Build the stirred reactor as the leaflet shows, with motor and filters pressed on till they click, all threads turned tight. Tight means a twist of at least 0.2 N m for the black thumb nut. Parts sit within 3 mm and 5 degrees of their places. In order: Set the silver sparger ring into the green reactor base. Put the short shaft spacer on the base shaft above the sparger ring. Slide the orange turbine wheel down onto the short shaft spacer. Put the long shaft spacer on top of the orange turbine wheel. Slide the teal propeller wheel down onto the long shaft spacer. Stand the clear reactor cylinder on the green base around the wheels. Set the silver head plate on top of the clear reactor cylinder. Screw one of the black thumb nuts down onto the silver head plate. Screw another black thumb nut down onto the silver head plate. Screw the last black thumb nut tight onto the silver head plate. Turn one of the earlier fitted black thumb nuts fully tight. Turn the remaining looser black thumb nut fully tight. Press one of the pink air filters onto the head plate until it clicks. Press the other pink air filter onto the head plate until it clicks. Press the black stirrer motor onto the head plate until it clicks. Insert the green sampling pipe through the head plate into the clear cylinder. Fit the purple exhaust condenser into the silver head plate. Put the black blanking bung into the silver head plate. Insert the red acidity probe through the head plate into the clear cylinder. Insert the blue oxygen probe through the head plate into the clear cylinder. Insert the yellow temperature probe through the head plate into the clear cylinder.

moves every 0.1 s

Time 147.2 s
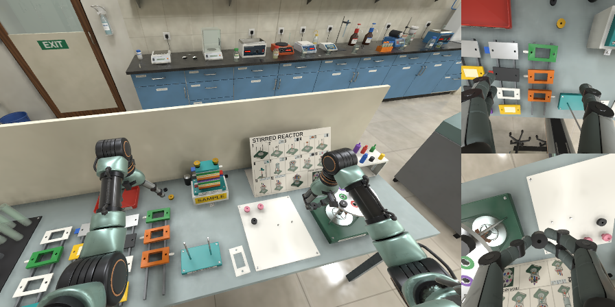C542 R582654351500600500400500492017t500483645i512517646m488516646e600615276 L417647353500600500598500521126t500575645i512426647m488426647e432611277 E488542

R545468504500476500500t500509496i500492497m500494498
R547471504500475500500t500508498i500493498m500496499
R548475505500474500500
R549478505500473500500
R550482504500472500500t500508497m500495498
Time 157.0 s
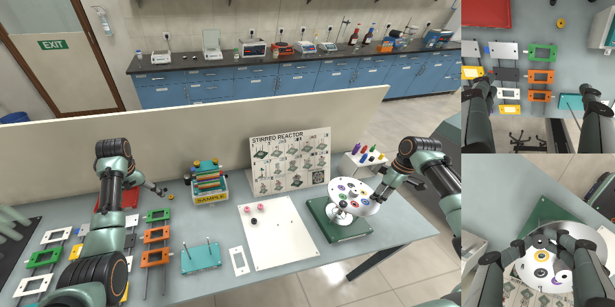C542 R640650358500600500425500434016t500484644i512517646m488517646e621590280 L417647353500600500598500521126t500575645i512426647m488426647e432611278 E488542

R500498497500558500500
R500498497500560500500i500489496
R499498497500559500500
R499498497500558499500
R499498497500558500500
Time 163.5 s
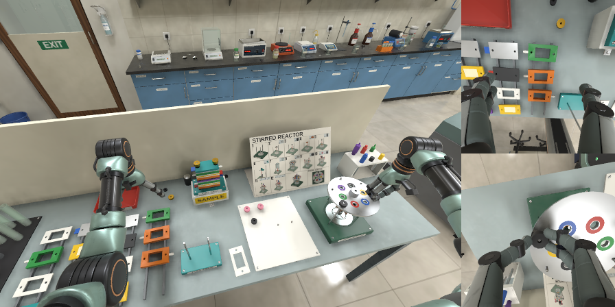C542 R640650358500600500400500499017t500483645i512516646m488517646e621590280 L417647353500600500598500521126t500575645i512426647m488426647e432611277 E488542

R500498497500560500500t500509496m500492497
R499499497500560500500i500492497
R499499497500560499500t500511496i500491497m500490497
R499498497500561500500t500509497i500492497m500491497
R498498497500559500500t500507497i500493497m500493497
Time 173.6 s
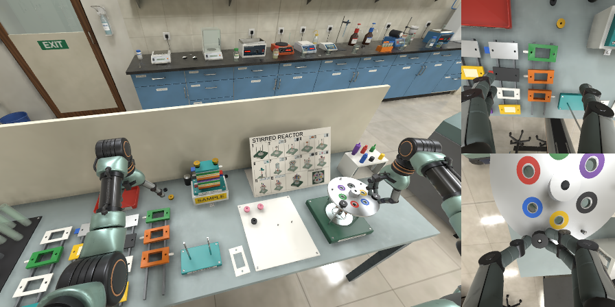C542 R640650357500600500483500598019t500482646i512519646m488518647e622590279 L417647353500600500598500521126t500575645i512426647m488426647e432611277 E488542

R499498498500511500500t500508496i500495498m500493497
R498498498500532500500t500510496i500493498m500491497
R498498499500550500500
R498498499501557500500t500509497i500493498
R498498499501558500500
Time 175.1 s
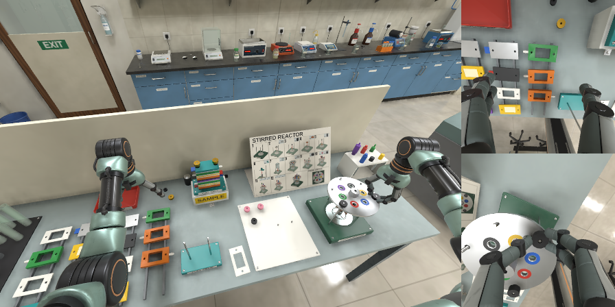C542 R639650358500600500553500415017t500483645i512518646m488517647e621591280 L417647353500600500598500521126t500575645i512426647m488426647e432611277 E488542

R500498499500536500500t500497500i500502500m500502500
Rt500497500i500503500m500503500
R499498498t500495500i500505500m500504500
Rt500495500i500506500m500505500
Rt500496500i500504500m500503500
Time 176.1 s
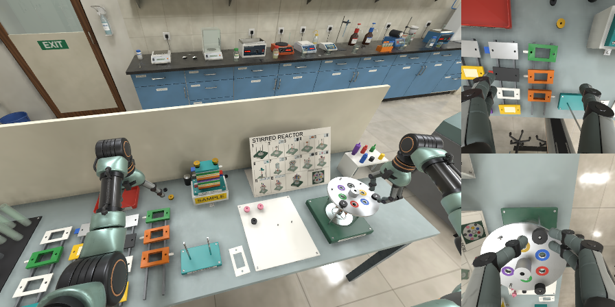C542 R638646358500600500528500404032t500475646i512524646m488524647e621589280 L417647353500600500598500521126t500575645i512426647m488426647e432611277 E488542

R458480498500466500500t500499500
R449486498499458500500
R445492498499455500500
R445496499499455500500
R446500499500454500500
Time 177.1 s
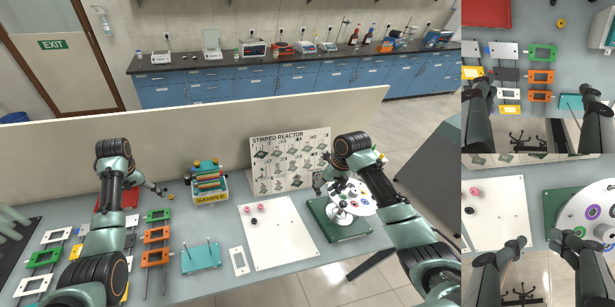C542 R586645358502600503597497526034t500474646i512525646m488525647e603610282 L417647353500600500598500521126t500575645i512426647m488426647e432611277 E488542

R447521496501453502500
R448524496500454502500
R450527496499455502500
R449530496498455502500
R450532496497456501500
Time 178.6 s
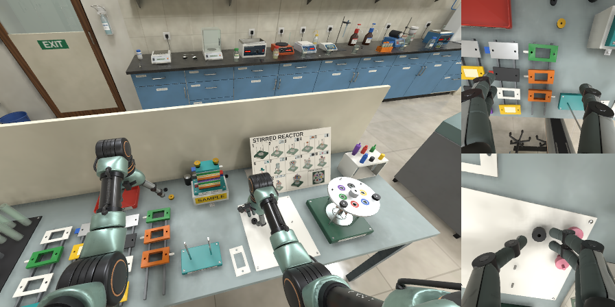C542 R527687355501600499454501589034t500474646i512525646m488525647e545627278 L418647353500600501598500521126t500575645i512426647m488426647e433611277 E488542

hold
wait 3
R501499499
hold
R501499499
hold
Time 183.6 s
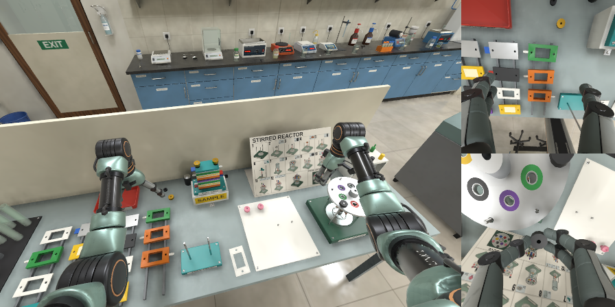C542 R599648377500600500422500437017t500482645i512516646m488515646e593605298 L417647353500600501598500521126t500575645i512426647m488426647e432611277 E488542

R550484510500464500500
R544488508501468499500
R532495505501476499500
R519501502500485499500
R507502500500493499500
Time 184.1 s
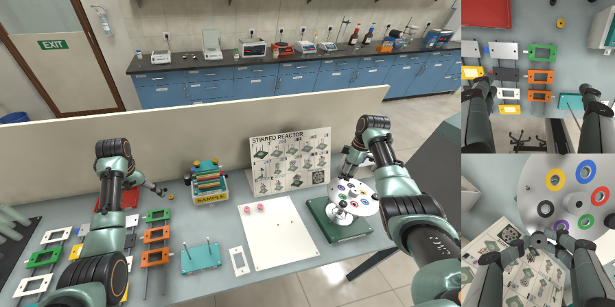C542 R616646381500600500455500411017t500482645i512516646m488515646e598595303 L417647353500600501598500521126t500575645i512426647m488426647e432611277 E488542

hold
R499499498
hold
hold
hold
R498498498
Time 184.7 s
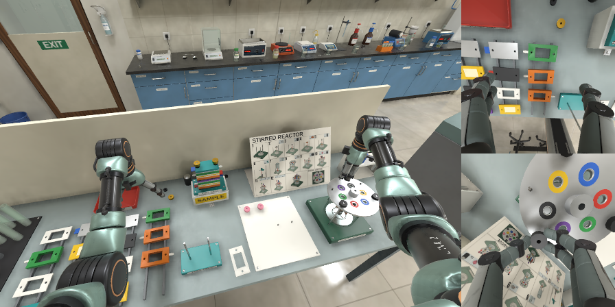C542 R617646381501600500455501411017t500482645i512516646m488515646e598595303 L417647353500600500598500521126t500575645i512426647m488426647e432611277 E488542

hold
R498498498
hold
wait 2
R499501498500500501500
R498503498
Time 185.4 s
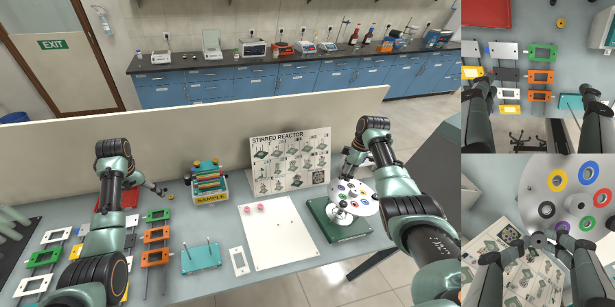C542 R616646381500600500455500411017t500482645i512516646m488515646e598595303 L417647353500600500598500521126t500575645i512426647m488426647e432611277 E488542

R498504498
R499504498
R499504499500500500500
R499504499
R499503499
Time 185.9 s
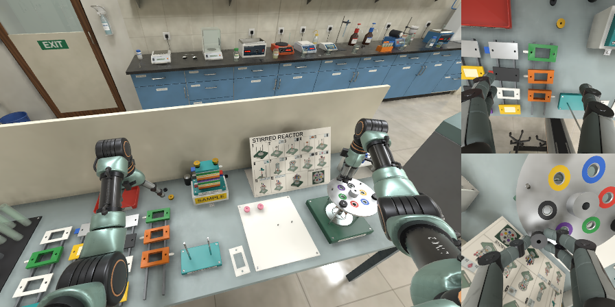C542 R616649381499600500455500411017t500482645i512516646m488515646e597595303 L417647353500600500598500521126t500575645i512426647m488426647e432611277 E488542

hold
hold
hold
R499498498500523500500t500513495i500487495
R499498498500546500500m500492497
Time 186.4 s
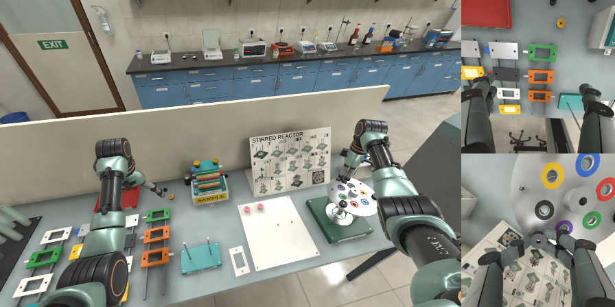C542 R616650381499600500438500421017t500482645i512516646m488515646e597595303 L417647353500600500598500521126t500575645i512426647m488426647e432611277 E488542

R500498497500557500500t500514494
R500498497500559500500
R499498497500559500500
R499498496500559500500
R499498496500558500500
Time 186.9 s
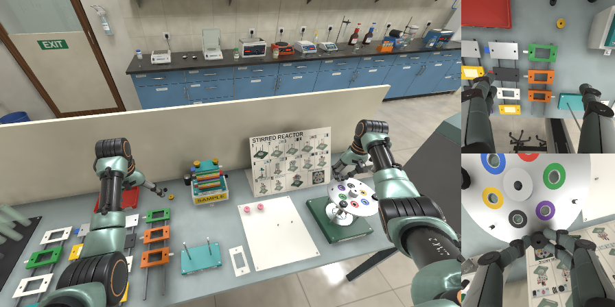C542 R616650380499600500401499513016t500482645i512516646m488515646e597596302 L417647353500600500598500521126t500575645i512426647m488426647e432611277 E488542

R499498496499559500500
R498498496499559500500
R498498496500559500500
R498497495500559500500
R497497496500560500500
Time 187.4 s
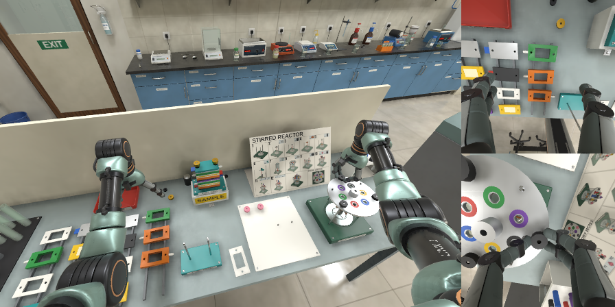C542 R616650380500600500462499593016t500482645i512516646m488516646e598596302 L417647353500600500598500521126t500575645i512426647m488426647e432611277 E488542

R497497496499559500500
R497497496499558500500
R496497497500560500500
R496497497500559500500
R496497497500558501500t500512495i500486494
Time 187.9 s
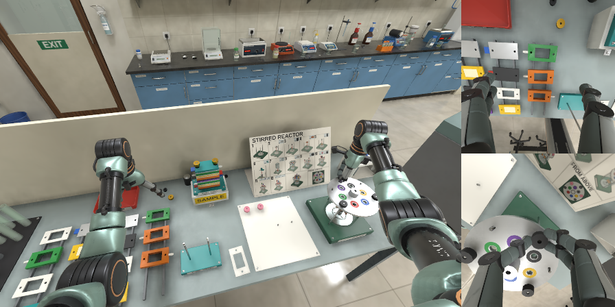C542 R615650380500600500561500579016t500483645i512517646m488516646e597596301 L417647353500600500598500521126t500575645i512426647m488426647e432611277 E488542

R497497498500558501500
R497497498500558500500
R497497498499558500500
R497497498499559500500
R497497498500558500500
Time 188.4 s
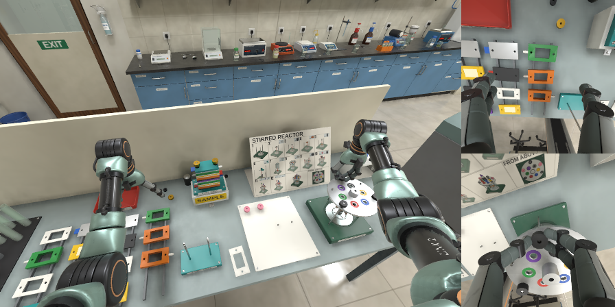C542 R615650380500600500599500488016t500483645i512517646m488516646e597596302 L417647353500600500598500521126t500575645i512426647m488426647e432611277 E488542

R497497499500558500500
R498496499500558501500
R498496499500559500500
R498496498500559500500t500509497i500489496m500493498
R498496498500559500500t500503499i500496499m500498499
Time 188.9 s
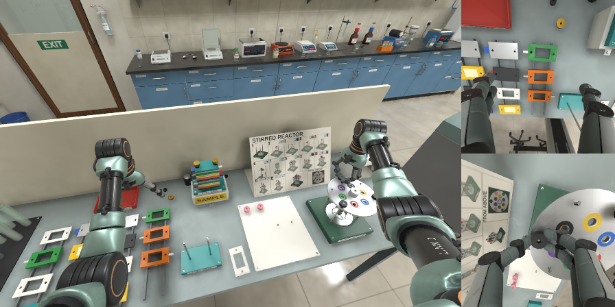C542 R616650381500600500539500408017t500482645i512517646m488515646e597595303 L417647353500600500598500521126t500575645i512426647m488426647e432611277 E488542

R498496498500551500500t500499500i500501500m500501500
R498496499500512500500t500499499i500502500m500503500
R497497499501469500500t500498499i500504500m500504500
R497498498501445500500t500497500i500504500m500505500
R498499497500441500500t500496500i500504499m500506500
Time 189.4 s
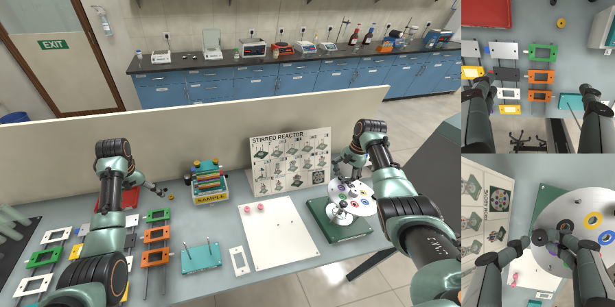C542 R615649381500600500558500419025t500478645i512522647m488520646e597596303 L417647353500600501598500521126t500575645i512426647m488426647e432611277 E488542

R499499497500440500500t500496501i500503500
R499499498500440500500i500502500
R499498497501441500500
R499498497501440500500
R500498497500440500500
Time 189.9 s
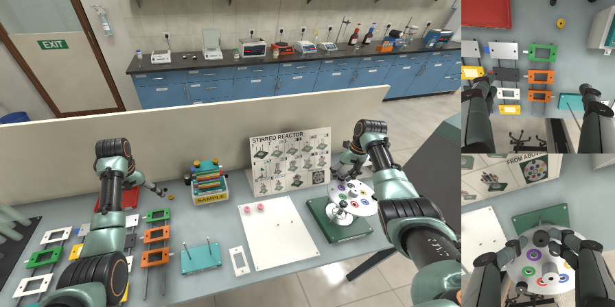C542 R615649380500600500599500512031t500475646i512524646m488524646e597596302 L417647353500600501598500521126t500575645i512426647m488426647e432611277 E488542

R500498497500441500500
R499498497500440500500
R500499497501440500500
R500499498500440500500
R501498498500439500500
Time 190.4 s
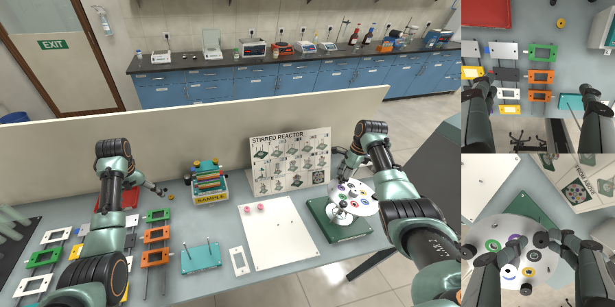C542 R616649380500600500537500593031t500475646i512524646m488524646e598596302 L417647353500600500598500521126t500575645i512426647m488426647e432611277 E488542

R500498498500440500500
R501499498501440500500
R500499499501440500500
R500498499500440500500
R500498499500441500500
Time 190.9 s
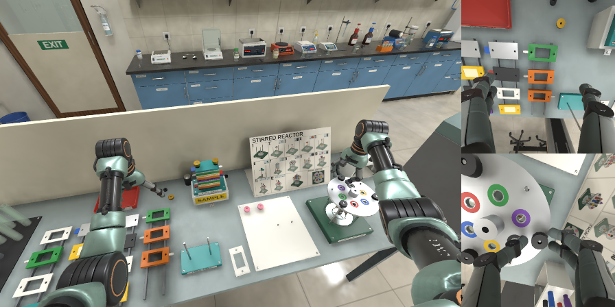C542 R616649380499600500437500577031t500475646i512524646m488524646e598596302 L417647353500600500598500521126t500575645i512426647m488426647e432611277 E488542

R500498499500440500500
R500498499500440500500
R499498499500441500500
R499498500501441500500
R499498500501439500500
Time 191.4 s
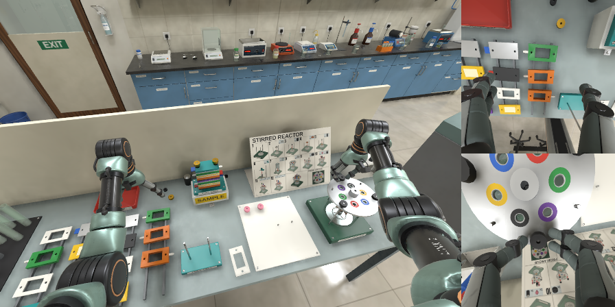C542 R616649381499600500402499482031t500475646i512524646m488524646e598595303 L417647353500600500598500521126t500575645i512426647m488426647e432611277 E488542

R499498500501439500500t500503500i500498500m500498500
R498499499500441500500t500505500i500496500m500495500
R498499499500440500500t500505500
R498498499500457500500t500505500i500496500m500495500
R499498499501479500500t500504500i500496500m500495500
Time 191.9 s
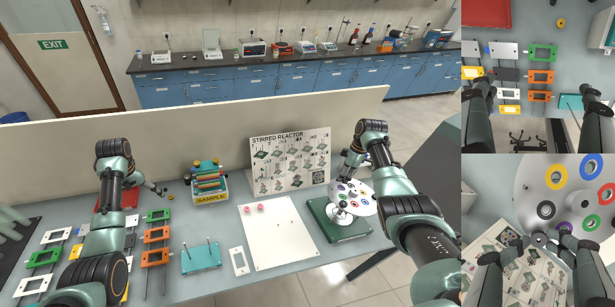C542 R616649381499600499451499413022t500480646i512520646m488519646e597595304 L417647353500600500598500521126t500575645i512426647m488426647e432611277 E488542

Rt500501500i500496500
Rt500503499i500499500m500499500
R499499498500501500500t500509496i500496498m500496498
R499499498500517500500t500515494i500492497m500492497
R499498497500539500500t500515493i500491496m500491496
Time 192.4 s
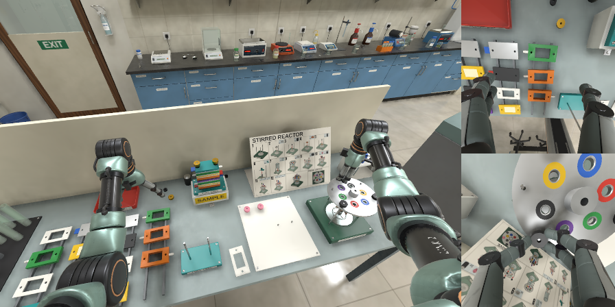C542 R616649381499600500441500419016t500483645i512517646m488516646e597595303 L417647353500600500598500521126t500575645i512426647m488426647e432611277 E488542

R499498496500553500500t500515494i500491497m500491497
R499498496499558500500i500491497m500491497
R499498496499559500500
R499498496499559500500
R498498495500560500500
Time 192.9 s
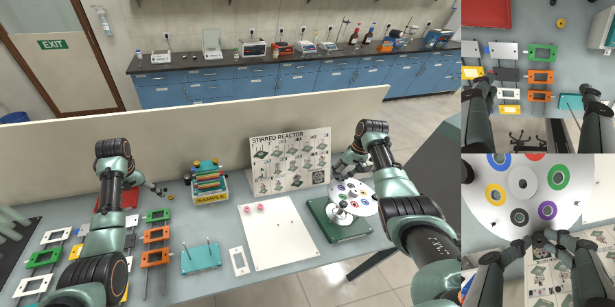C542 R617649380499600500400499508016t500483645i512517645m488515646e597595303 L417647353500600500598500521126t500575645i512426647m488426647e432611277 E488542

R498498495500559500500
R498498495499559500500
R497498495499559500500
R496498496500559500500
R496498496500559500500
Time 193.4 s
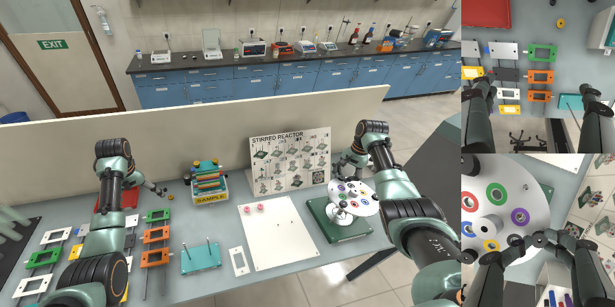C542 R616649380500600500456500590016t500484645i512517646m488516646e598596302 L417647353500600500598500521126t500575645i512426647m488426647e432611277 E488542

R496498496500560500500
R496498497499560501500
R496498497500560501500
R496498498500559500500t500512495i500489497m500489496
R496498498500560500500
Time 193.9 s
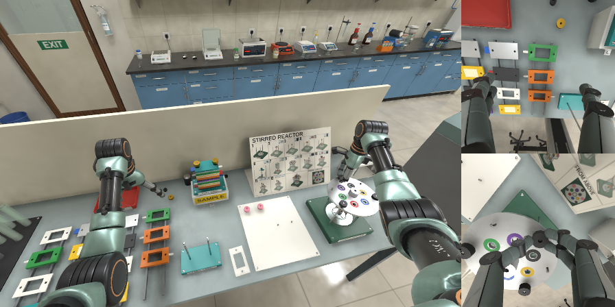C542 R616650380500600500556500583016t500484645i512518646m488516646e598596302 L417647353500600500598500521126t500575645i512426647m488426647e432611277 E488542

R496498499499560500500
R497498499500558500500
R497498499500558500500
R497498499500560500500
R498498499500559501500
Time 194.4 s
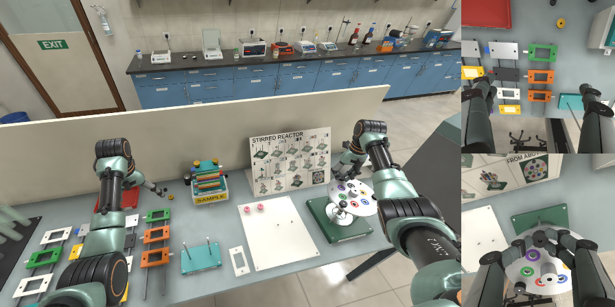C542 R615650380500600500600500493016t500484645i512518646m488516646e597596302 L417647353500600500598500521126t500575645i512426647m488426647e432611277 E488542

R498498499500559501500
R499498499500558500500
R499498499500560500500
R499498499500559500500t500511496i500490497m500491497
R499498498500559500500t500505499i500495499m500496499
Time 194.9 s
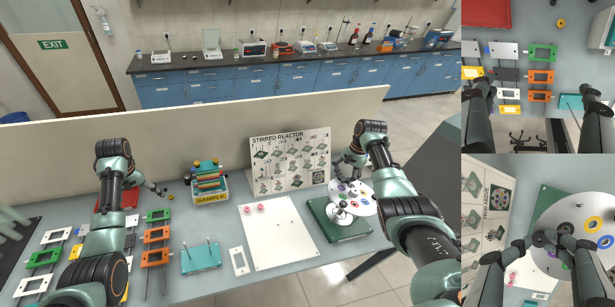C542 R616650381500600500545500411016t500484645i512518646m488516646e597595303 L417647353500600500598500521126t500575645i512426647m488426647e432611277 E488542

R499498498500557500500t500500499i500501500m500501500
R499499498500525500500t500499499i500502500m500502500
R498499498500481500500t500498499i500504500m500504500
R497498498500450500500t500497500i500505500m500504500
R498498497500441500500t500495500i500505500m500506500
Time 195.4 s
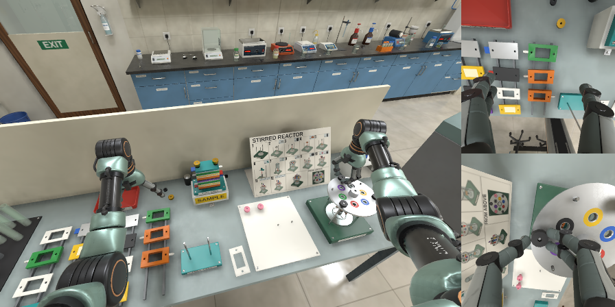C542 R615650381500600500552500415024t500480645i512522646m488520646e597595303 L417647353500600500598500521126t500575645i512426647m488426647e432611277 E488542

R499498497500440500500t500495500i500503500
R499499497501440500500
R499498497501439500500
R499498497500439500500
R499498497500441500500
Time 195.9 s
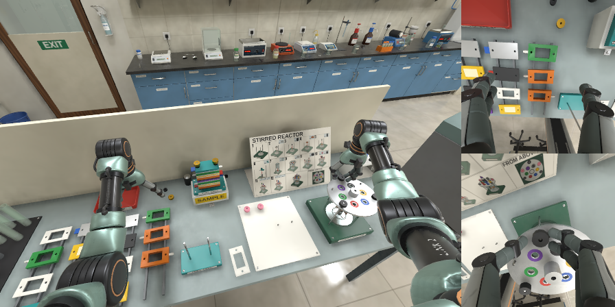C542 R615650380500600500600500504031t500475645i512524646m488523646e597596303 L417647353500600500598500521126t500575645i512426647m488426647e432611277 E488542

R499499498500441500500
R500499497500439500500
R500498497500439500500
R500498497501440500500
R500498498501440500500
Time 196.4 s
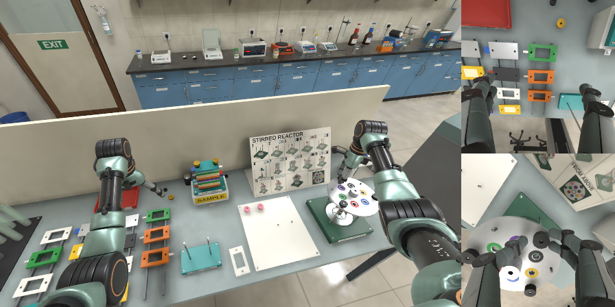C542 R615650380500600500544500590031t500475645i512524646m488524646e598596302 L417647353500600500598500521126t500575645i512426647m488426647e432611277 E488542

R501499498500440500500
R501498499500440500500
R500498499500440500500
R500498499500440500500
R500499499500441500500
